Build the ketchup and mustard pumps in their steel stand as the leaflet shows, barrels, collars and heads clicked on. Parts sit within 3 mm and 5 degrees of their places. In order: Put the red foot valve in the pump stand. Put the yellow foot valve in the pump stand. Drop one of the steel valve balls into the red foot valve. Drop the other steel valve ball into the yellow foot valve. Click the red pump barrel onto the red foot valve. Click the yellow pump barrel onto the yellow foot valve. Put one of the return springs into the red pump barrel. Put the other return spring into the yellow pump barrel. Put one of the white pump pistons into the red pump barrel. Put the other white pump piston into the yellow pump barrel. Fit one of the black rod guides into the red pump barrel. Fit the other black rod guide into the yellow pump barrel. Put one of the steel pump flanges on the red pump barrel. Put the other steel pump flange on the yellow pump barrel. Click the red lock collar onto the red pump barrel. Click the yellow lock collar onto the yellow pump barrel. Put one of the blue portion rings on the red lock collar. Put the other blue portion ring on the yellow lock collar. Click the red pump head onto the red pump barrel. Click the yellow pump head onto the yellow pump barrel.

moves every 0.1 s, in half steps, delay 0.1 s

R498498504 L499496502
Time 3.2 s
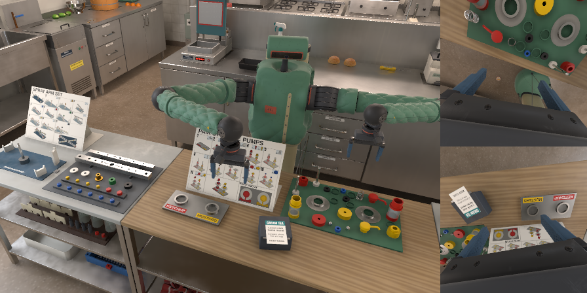C534 R509704491500600500403500523110e436668594 L657720550500600500403500523110e766688609

B500495500
B500482500
L494496504 B500466501
B500456501
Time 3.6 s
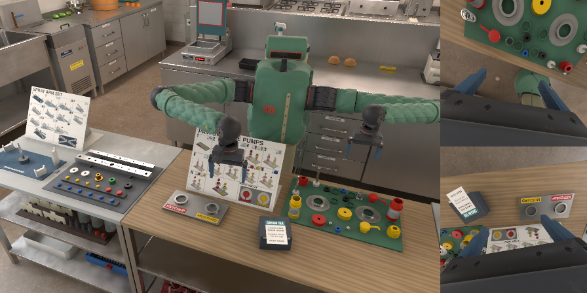C534 R505704492499600500403499523110e433668595 L654721550499600501403499524110e763688609

B501455501
R502496501 B500463500
B500478500
hold
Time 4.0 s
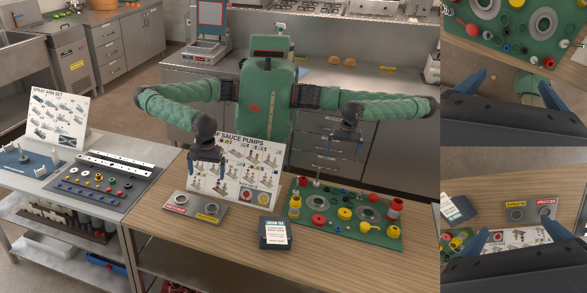C534 R487704496501600500403501523110e417668599 L635719555501600500403501523110e746688614

hold
hold
hold
hold
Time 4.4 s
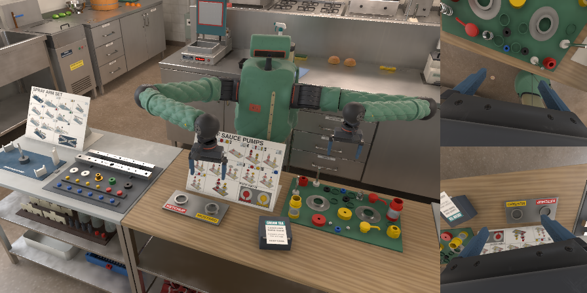C534 R488704496500600500403500523110e415668599 L637721555500600500403499523110e745688615

hold
hold
hold
hold
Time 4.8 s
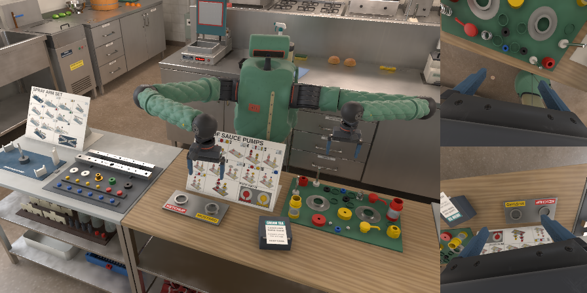C534 R487704496500600500403500523110e415668599 L636720555500600500403500523110e744688614

hold
hold
R498494504 L498492504
R499486502e508494490 L499486502e496486494
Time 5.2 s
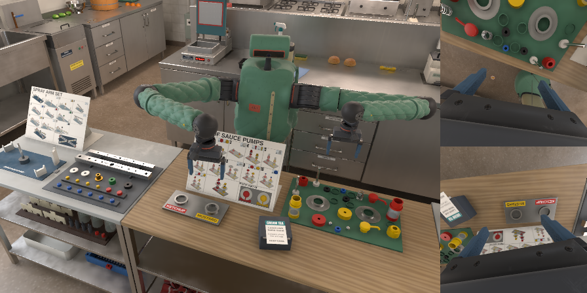C534 R487704496500600500403500523110e415668599 L636720555500600500403500523110e745688614

R499476502e508484490 L499476502e497476492
R498466504e508474490 L499468502e497466492
R498462504e508470490 L498462504e497462492
R498456504e509464489 L498454504e497454492
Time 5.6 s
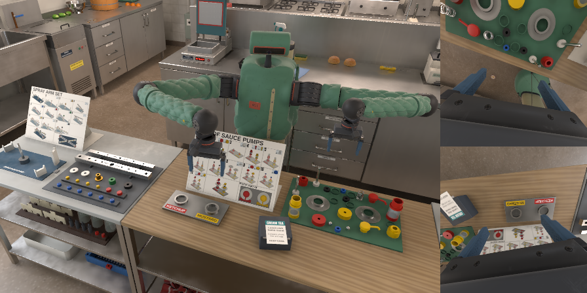C534 R487699496500600500403500523110e415664599 L636715555500600500403500523110e745684614

R499448502e511458489 L499446502e497448492
R498444504e511458489 L499442502e495450491
R499444502e511458489 L499444502e496452490
R499446502e511458489 L497448503e496452490
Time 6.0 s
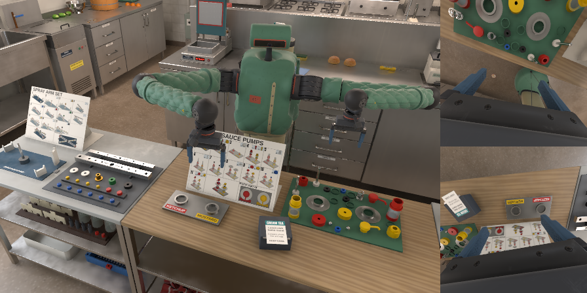C534 R488688496500600500403500523110e415654599 L636704555500600500403500523110e745674614

R498454504e509462489 L497454503e497454492
R498452504e508460490 L498450504e497452492
R497450503e508458490 L499448502e497450492
R498452504e511460489 L498450504e497450492
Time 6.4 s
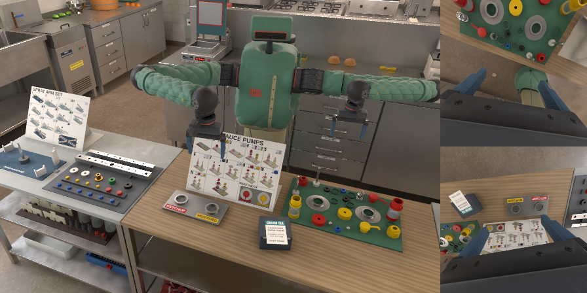C534 R488678496500600500403500523110e415644599 L636695555500600500403500523110e745665614

R498454504e511464489 L498454504e497454492
R499458502e511468489 L498458504e497458492
R497458501e511466489 L499458502e495458491
R499460502e509468489 L497458501e496460490
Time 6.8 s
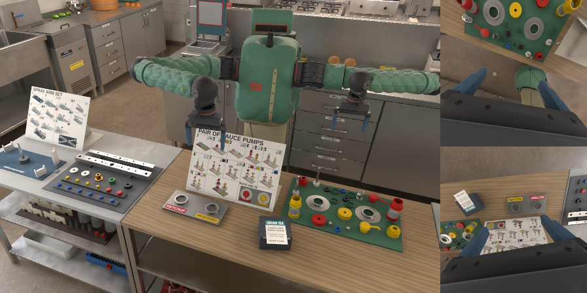C534 R488669496500600500403500523110e415635599 L636686555500600500403500523110e745656614

R498456504e509466489 L498456504e496456490
R498452504e509460489 L498452504e497452492
R498448504e511458489 L498448504e497448492
R498452504e511460489 L498452504e495450491
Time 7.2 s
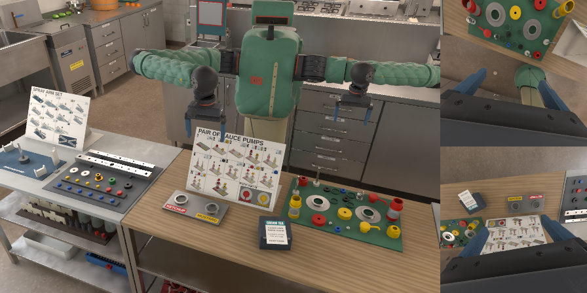C534 R488660496500600500403500523110e415627599 L636677555500600500403500523110e745647614

R498456504e511464489 L499456502e495454491
R497460503e511468489 L499458502e496460490
R497460503e511468489 L497458501e496460490
R498462504e509470489 L497462503e496462490
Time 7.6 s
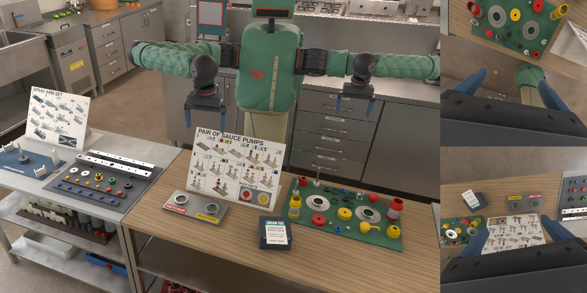C534 R487652496500600500403500523110e415618599 L636668555500600500403500523110e745638614

R498456504e510466487 L498456504e495456491
R498452504e512460487 L498452504e497450492
R498452504e512460487 L498452504e495452491
R498456504e512464487 L498454504e496456490
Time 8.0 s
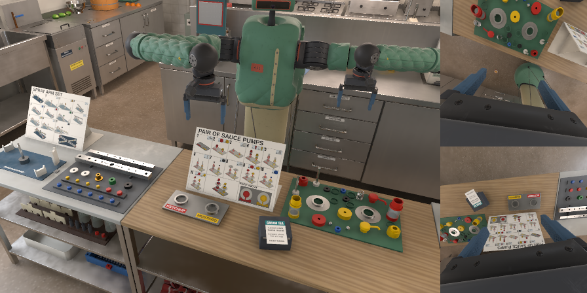C534 R488643496500600500403500523110e415609599 L636660555500600500403500523110e745629614

R499454502e512462487 L498452504e496452490
R499454502e512460487 L497452503e495450491
R498454504e511464489 L498454504e495454491
R498456504e511468489 L498458504e495458491
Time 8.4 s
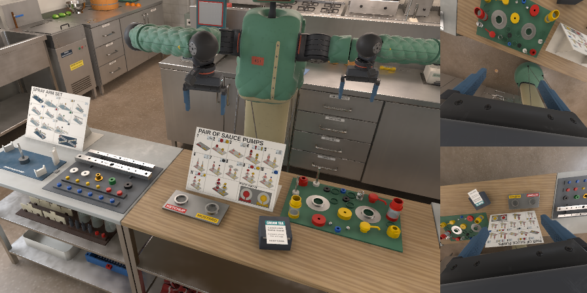C534 R488634496500600500403500523110e415600599 L636650555500600500403500523110e745620614

R498458504e512468487 L498458504e496458490
R498464504e509468489 L498462504e496458490
R497468503e509468489 L499468502e497456492
R497474503e509478489 L497474501e497466492
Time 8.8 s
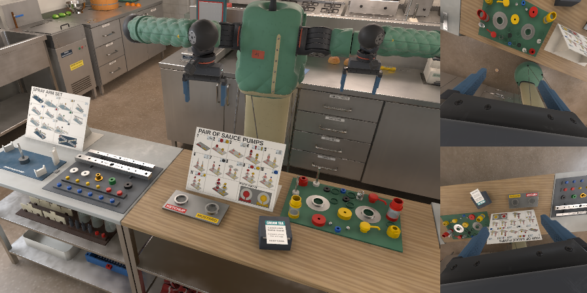C534 R488626496500600500403500523110e415592599 L636643555500600500403500523110e745612614

R498482504e512490487 L497482503e496480490
L498490504
hold
hold
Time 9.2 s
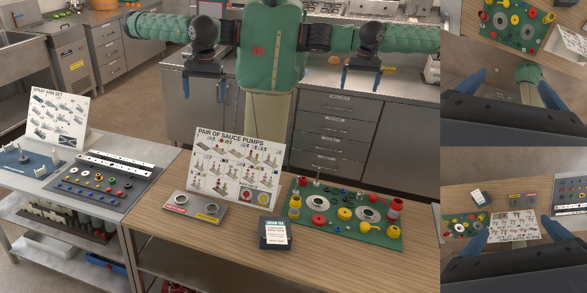C534 R488624496500600500403500523110e415588599 L636640555500600500403500523110e745608615

hold
hold
R479496509 L491512505500502500460
R457496515 L484532507500506500460
R429496521 L474556507500512500460
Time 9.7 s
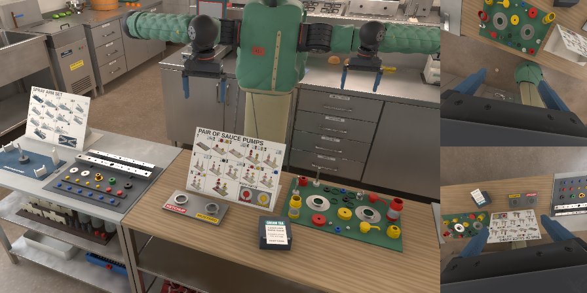C534 R486624497500600500403500523110e414588600 L636642555500600500403500524110e745608614

R408496525e463512533 L467576506500516500465
R394498528e457510543 L463590507500516500500
R388498530e459510544 L462596508498518499500
R388496530e461512543 L462598508498518499500
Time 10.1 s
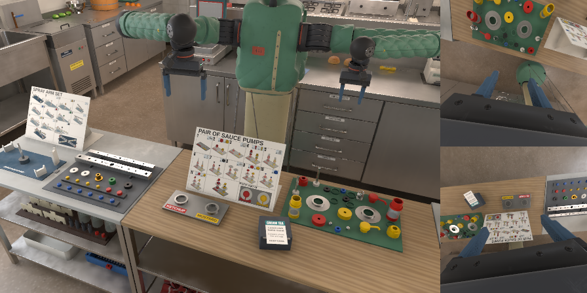C534 R469624501500600500403500523110e404590609 L630657556500600501406500533062e743609610

R388496530e464514541 L462600508499518502500
R391496529e466514540 L462598508499518502500
R391498529e469514539 L462596508500518500500
R388496530e472512538 L461594506500518500500
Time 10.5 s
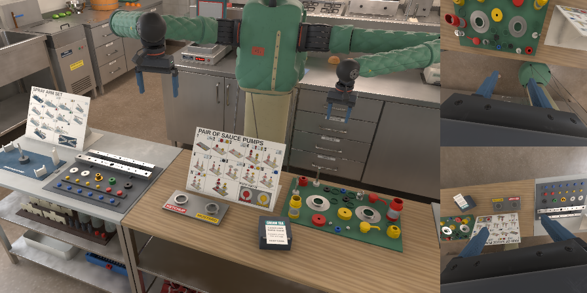C534 R446624506500600500403500523110e394592621 L622679557500600500411500546062e739611602

R388498530e474514537 L461596506499518502500e457508435
R388498530e478514534 L462598508497518501500e456512433
R391498529e480514529 L462596508497518501500
R388498532e481510531 L462600508500518500500
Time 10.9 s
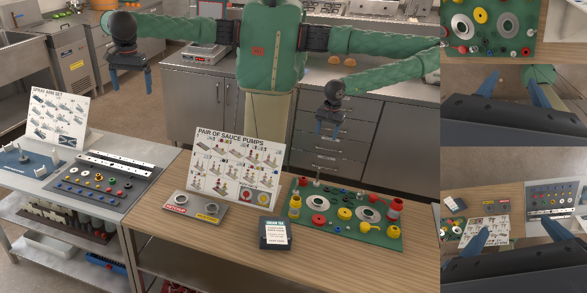C534 R423624512500600500403500523110e387594632 L614700558500600500418500557062e732613590

R391498529 L463598507500518500500
R401496527 L465596505500516500500
R412496525 L467598506499516502500e440540439
R438496520e498506499 L469602507499514502500e440540441
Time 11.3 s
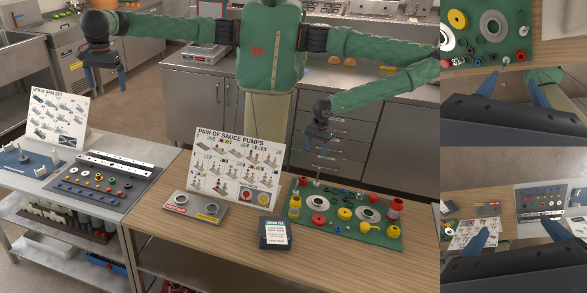C534 R400624517500600500403500523110e382596641 L606721559501600501426500567062e721619577

R464496514e502500494 L474600507497514501500e442544446
R487496506 L481592503497510501500e448548457
L490580504499508502500e461542469
L497558503e472528478
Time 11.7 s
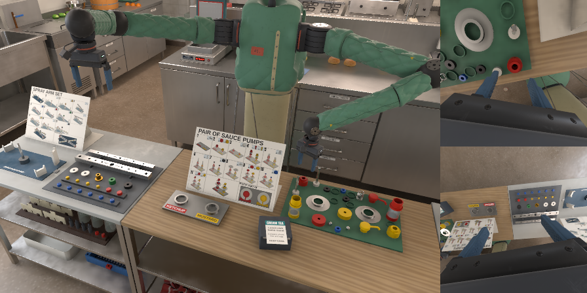C534 R390624520500600500403500523110e380596644 L600743559501600500433501574062e711628567

L499532502e482518486
L501512503
hold
hold
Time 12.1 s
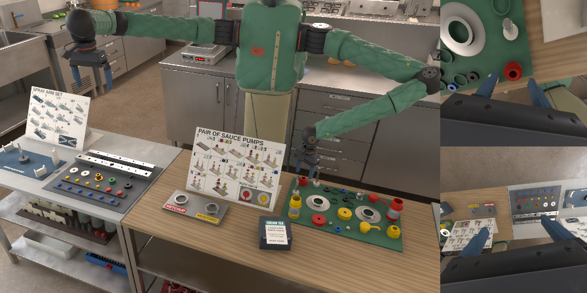C534 R390624520500600500403500523110e380597644 L599752560500600500434500575062e708632565

hold
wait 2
R505494504
R507492505 L504496502
hold
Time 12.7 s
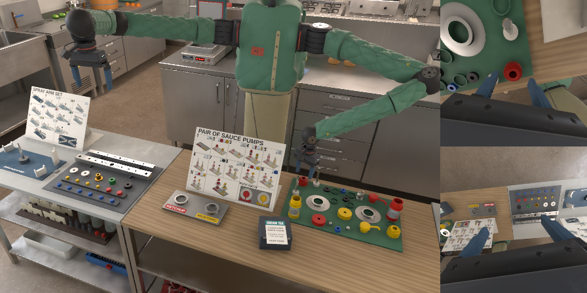C534 R390624520500600500403500523110e380597644 L599752560500600500434500575062e708632565

hold
hold
R502496501 L502510501
L502524501
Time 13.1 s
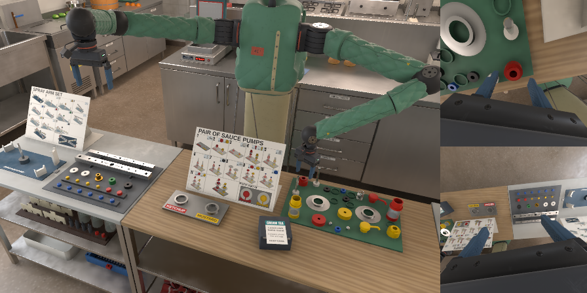C534 R390624520500600500403500523110e380596644 L599751560500600500434500575062e708632565

L502534501
L501536503e485534494
L501532503e491540501
L504522502e496536505
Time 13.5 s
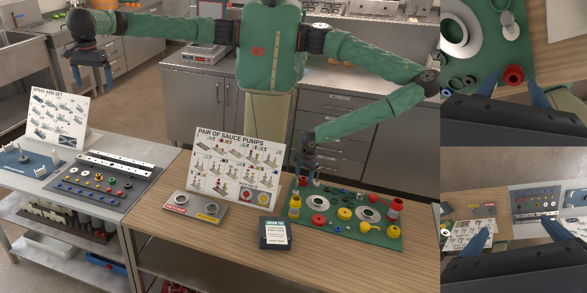C534 R390624520500600500403500523110e381596644 L599758559500600500434500575062e707636564

L504508502
L501502503500500500500
hold
L501498503500500500472
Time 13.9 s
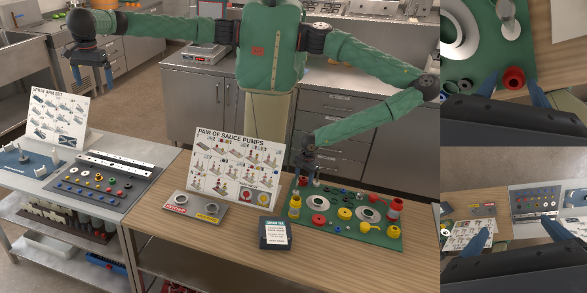C534 R390624520500600500403500523110e380596644 L599761559500600500434500575062e707641566

hold
hold
L502498501
hold
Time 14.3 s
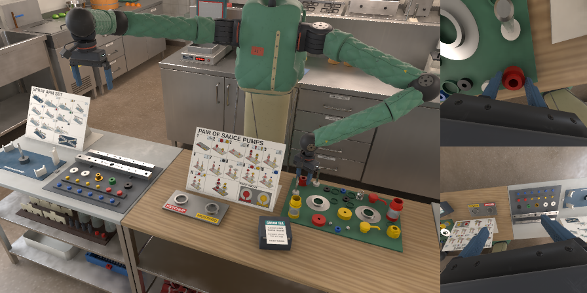C534 R390624520500600500403500523110e380596644 L599761560500600500434500575045e707640566

hold
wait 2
L502480501
L503458497
L508432480500498500500
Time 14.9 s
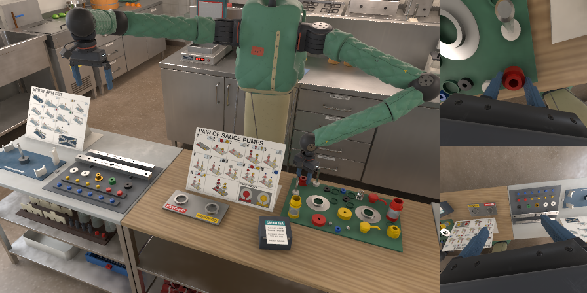C534 R390624520500600500403500523110e380596644 L599760559500600500434500575044e708640566

L515418458500494500500
L517420436500492500500e515452506
L519434417500492500500e504460500
L508442402500492500500e488466487
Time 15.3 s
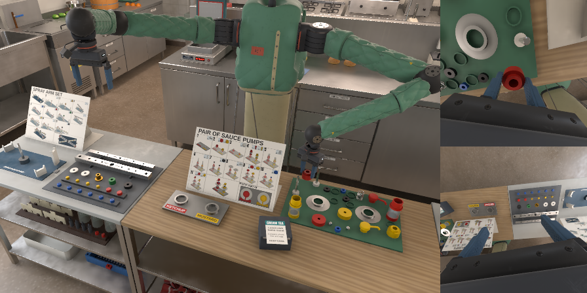C534 R390624520500600500403500523110e380596644 L602745552500600500431500573044e713632569

L494454398500490500500e474476474
L475462397498490499500
L459470399498490499500
L446480405498490499500e426500442
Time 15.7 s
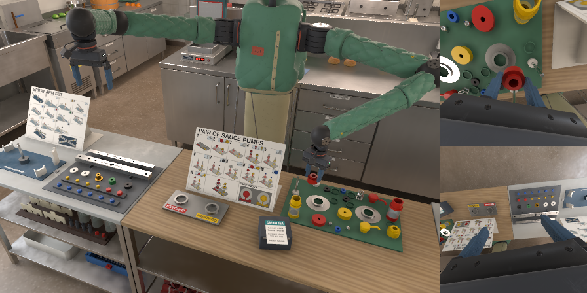C534 R390624520500600500403500523110e380596644 L600735530500600500427500568044e709626566

L435486411500490500500e413500437
L425492418500490500500e403504435
L422498427498490499500
L411502438497490501500
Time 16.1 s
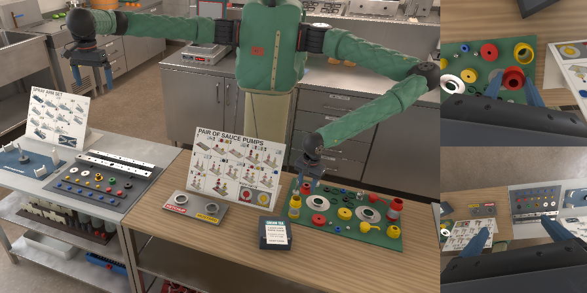C534 R390624520500600500403500523110e380596644 L587733511501600501422500563044e694625554

L404504450497490501500
L397506467499490502500e392524452
L392508480499490502500e387520454
L390510494498490499500e387522460
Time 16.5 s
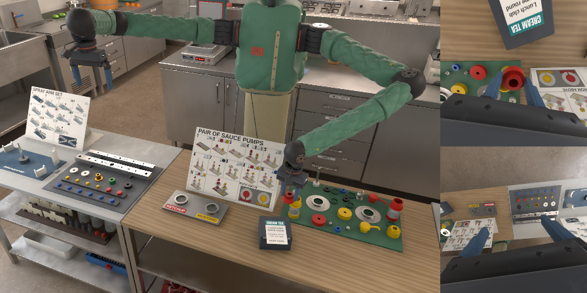C534 R390624520500600500403500523110e380596645 L567734500500600500418500557044e675629544

L391514503498490499500e386532467
L391512512499490502500e388530472
L390514520499490502500e391530477
L394514526499490502500e391534482
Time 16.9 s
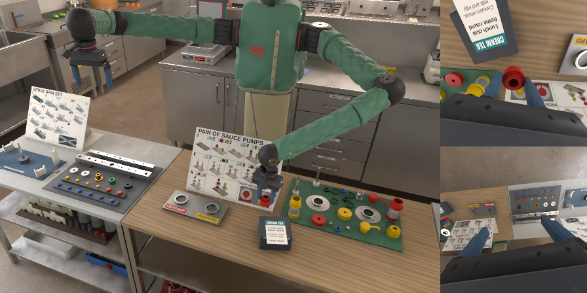C534 R390624520500600500403500523110e380596645 L543737499501600500414500550044e654632537

L390514531500488500500e387532486
L396516533500488500500e393530491
L397514536497490501500e392532495
L398514539497490501500e394536500
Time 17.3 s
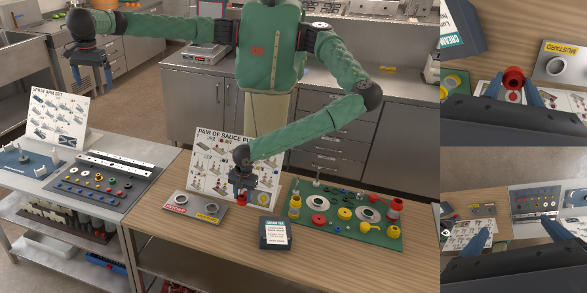C534 R390624520500600500403500523110e380596645 L520741505501600500410501543044e633636534

L394512539499490502500e388534504
L396516538500490500500e386536510
L394516539500490500500e384538515
L396514538499490502500e387536519
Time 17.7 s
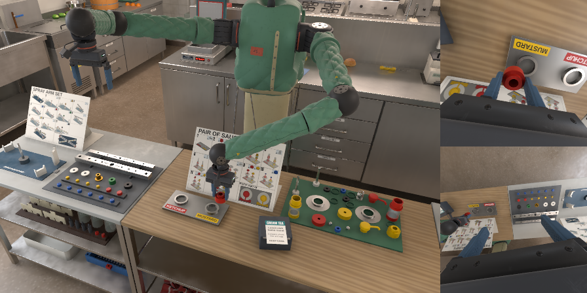C534 R390624520500600500403500523110e380596645 L498745512501600500407501536044e613641534

L396512538499490502500e391536525
L395514540499490502500e382538530
L398516539499490502500e386538536
L406518535499492502500e389540539
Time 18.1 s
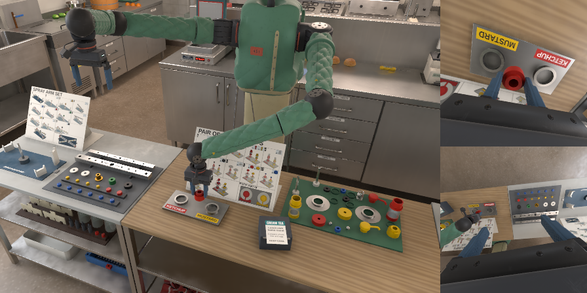C534 R390624520500600500403500523110e380596644 L475749520501600500404501529044e592646538

L419520530497492501500e399540541
L445518523
L474514511
L495508502500498500500
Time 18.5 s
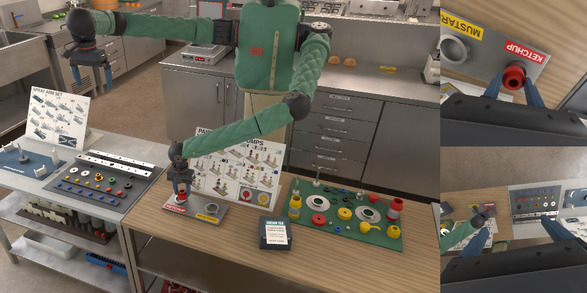C534 R390624520500600500403500523110e381596644 L458753526501600500403501524044e575651545

hold
hold
hold
hold
